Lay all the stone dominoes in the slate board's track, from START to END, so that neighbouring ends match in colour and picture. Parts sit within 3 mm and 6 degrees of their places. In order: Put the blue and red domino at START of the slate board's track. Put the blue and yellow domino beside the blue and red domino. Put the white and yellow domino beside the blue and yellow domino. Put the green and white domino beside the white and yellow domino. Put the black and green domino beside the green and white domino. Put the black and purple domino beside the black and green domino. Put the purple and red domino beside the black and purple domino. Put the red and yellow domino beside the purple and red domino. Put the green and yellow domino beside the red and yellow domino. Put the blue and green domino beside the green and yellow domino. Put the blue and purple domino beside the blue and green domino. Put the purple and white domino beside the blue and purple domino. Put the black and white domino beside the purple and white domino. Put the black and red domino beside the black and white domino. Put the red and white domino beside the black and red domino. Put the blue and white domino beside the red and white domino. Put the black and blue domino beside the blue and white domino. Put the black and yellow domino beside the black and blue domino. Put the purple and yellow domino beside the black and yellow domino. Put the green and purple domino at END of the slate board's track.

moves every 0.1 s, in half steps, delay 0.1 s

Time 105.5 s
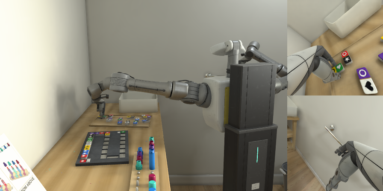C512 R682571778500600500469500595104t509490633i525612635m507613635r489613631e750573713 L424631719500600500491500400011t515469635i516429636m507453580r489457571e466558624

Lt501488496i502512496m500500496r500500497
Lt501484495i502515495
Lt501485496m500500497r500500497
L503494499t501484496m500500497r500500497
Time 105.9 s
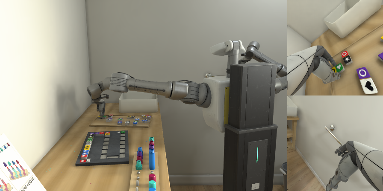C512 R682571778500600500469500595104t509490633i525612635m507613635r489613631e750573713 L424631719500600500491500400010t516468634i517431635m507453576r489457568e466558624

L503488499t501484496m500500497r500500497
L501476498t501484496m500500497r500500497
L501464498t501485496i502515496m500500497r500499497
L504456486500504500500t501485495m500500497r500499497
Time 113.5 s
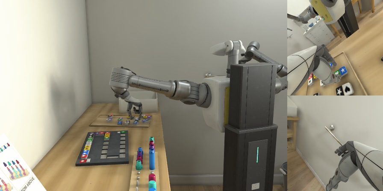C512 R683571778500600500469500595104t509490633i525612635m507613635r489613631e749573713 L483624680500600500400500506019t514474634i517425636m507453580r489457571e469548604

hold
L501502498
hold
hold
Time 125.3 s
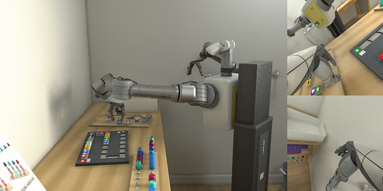C512 R600571802500600500428500570104t509490633i525612635m507613635r489613631e689573775 L456621671500600499400500507019t515474634i517425636m507453580r489457571e472562598

L510512569502504501500e503510574
L508512545e504506554
L503508521e502508529
hold
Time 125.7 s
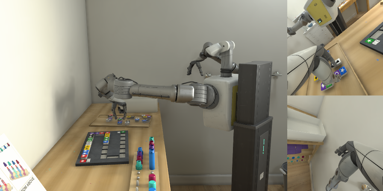C512 R600571802500600500428500570104t509490633i525612635m507613635r489613631e689573775 L458624684500600499400500509019t515474634i517425636m507453580r489457571e472564614

hold
hold
L501498498
hold
L501504498
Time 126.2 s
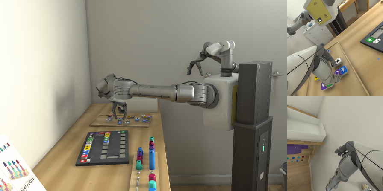C512 R600571802500600500428500570104t509490633i525612635m507613635r489613631e689573775 L458624684500600500400500509019t515474634i517425636m507453580r489457571e472565614

L499514497
L499522497500498500500
L499526497
L499522497
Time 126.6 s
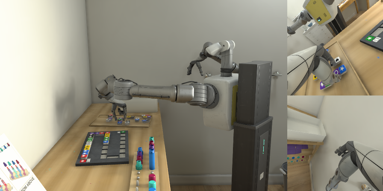C512 R600571802500600500428500570104t509490633i525612635m507613635r489613631e689573775 L458627684500600500400500508019t515474634i517425636m507453580r489457571e472566615

L501516498
L502508496
hold
hold
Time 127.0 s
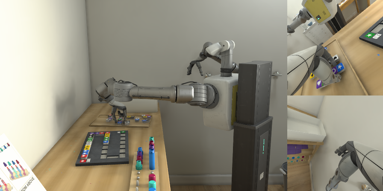C512 R600571802500600500428500570104t509490633i525612635m507613635r489613631e689573775 L458630684500600500400500508019t515474634i517425636m507453580r489457571e472568615

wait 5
Lt501497500i500504500
Lt501495500i500506500
Li500506500
Lt501496500i500506500
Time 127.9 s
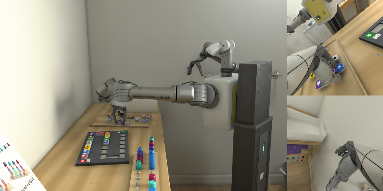C512 R600571802500600500428500570104t509490633i525612635m507613635r489613631e689573775 L458630684500600500400500508015t515471634i517428636m507453580r489457571e472568614

Lt500499500i500502499
Lt500495499i500506498
Lt501489497i502512496m500500497r500500497
Lt501484495i502516495
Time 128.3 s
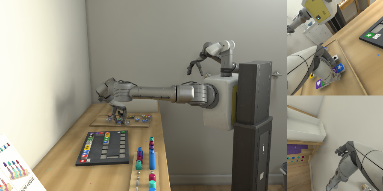C512 R600571802500600500428500570104t509490633i525612635m507613635r489613631e689573775 L458630684500600500400500508012t515470634i516431635m507453580r489457571e472568614

L501496498t501485496m500500496r500500497
L502488496t501485496m500500497r500500497
L502478496t501485496m500500497r500500497
L501466498t501485496m500500497r500500497
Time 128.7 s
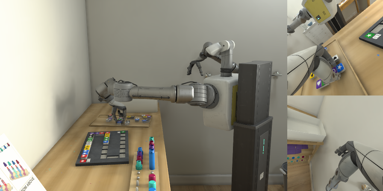C512 R600571802500600500428500570104t509490633i525612635m507613635r489613631e689573775 L458630684500600500400500508010t515469634i516432635m507452576r489457567e472568614

L500458491500492500500t501485496m500500497r500499497
L498454475500478500500t501485496m500500497r500499497e498474466
L497464454500460500500t501485496m500500497r500499497e499474431
L494478436501444498500t501485496m500500497r500499498e504474401
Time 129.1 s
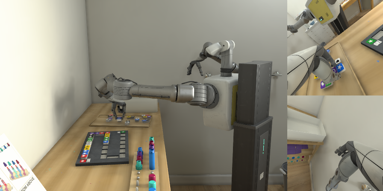C512 R600571802500600500428500570104t509490633i525612635m507613635r489613631e690573775 L458622682499600500400500501010t515469634i516432635m507452572r489456563e471564610

L493492424501432498500t501485496m500499497
L492496417502424501500t501485496r499498499
L492498413502420501500t501485496
L493498411503420499500t501485496
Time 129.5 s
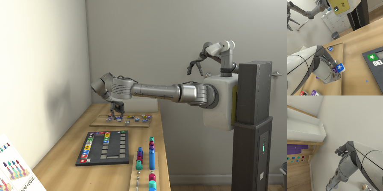C512 R600571802500600500428500570104t509490633i525612635m507613635r489613631e689573775 L456620668499600499410499457011t515469634i516432635m507451568r489454561e474558586

L493498411501418498500t501485496e552464377
L492498413501418498500t501485496e561460387
L492498413502420501500t501485496e568462395
L494498412502420501500t501485496e576464403
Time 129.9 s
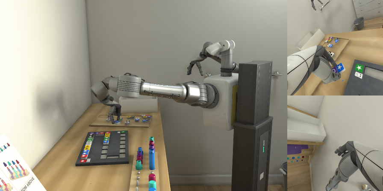C512 R600571801500600500428500570104t509490633i525612635m507613635r489613631e689573775 L454620650500600499449499414011t515469634i516432635m507451568r488453560e485551559

L494498412500420500500t500485496
L494498413500420500500t500485496
L492498413500420500500t500485496
L493498411500418500500t500485496
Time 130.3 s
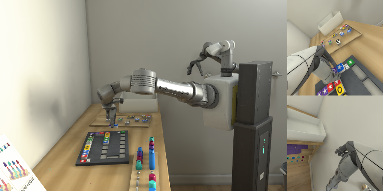C512 R600571801500600500428500570104t509490633i525612635m507613635r489613631e689573775 L452620632500600499504499400011t515469634i516432635m507451568r488453560e501544540

L494498413500418500500t500485496
L495498416501420503500t500485496
L495498416501420503500t500485496
L493498415500420500500t500485496
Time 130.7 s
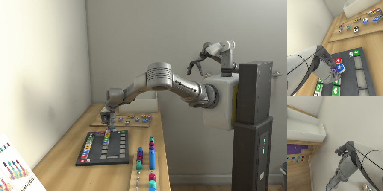C512 R600571801500600500428500570104t509490633i525612635m507613635r489613631e689573775 L451620614500600500558500419011t515469634i516432635m507451568r488453560e517537530

L491500414500418500500t500485496e540494479
L491502414500418500500t500485496e534500478
L491506419499424502500t500485496e523502484
L492512426499432502500t500485496e510502493
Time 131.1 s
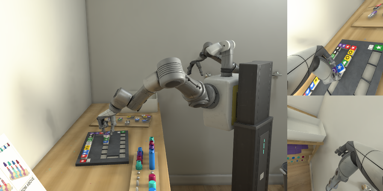C512 R600571802500600500428500570104t509490633i525612635m507613635r489613631e689573776 L449620597500600500593500464011t515469634i516432635m507451568r488453560e527534526

L493520444499446502500t500485496e496508498
L496524461498462499500t500485496
L497522477498478499500t500485496
L499510488t500485496
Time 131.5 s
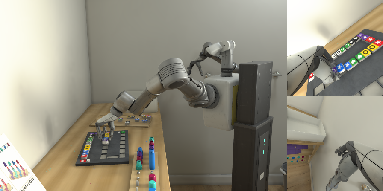C512 R600571801500600500428500570104t509490633i525612635m507613635r489613631e689573776 L448624585500600501600500502011t515469634i516432635m507451568r488453560e528534525

L502502496500496500500t500485496
Lt500485496
Lt500485496
Lt500485496
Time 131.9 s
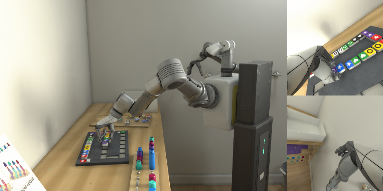C512 R600571801500600500428500570104t509490633i525612635m507613635r489613631e689573776 L448625583500600500600500507011t515469634i516432635m507451568r488453560e527535525

Lt500485496
Lt500485496
L500504500t500485496
L500512500t500485496
L500514500t500485496
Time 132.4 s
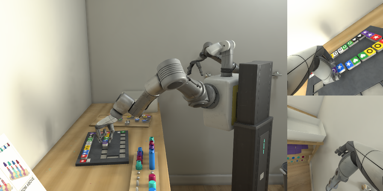C512 R600571801500600500428500570104t509490633i525612635m507613635r489613631e689573776 L448626583500600500600500507011t515469634i516432635m507451568r488453560e527535525

L501512498t500485496
L501508498t500485496
L503506499t500485496
Lt500485496
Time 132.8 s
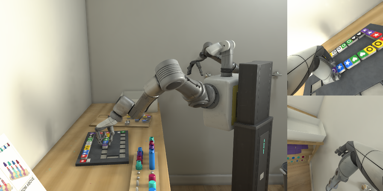C512 R600571801500600500428500570104t509490633i525612635m507613635r489613631e689573776 L447629583500600500600500507011t515469634i516432635m507451568r488453560e525536526

Lt500485496
Lt500484495
Lt499484495
Lt499485496
Lt500489497i502511497
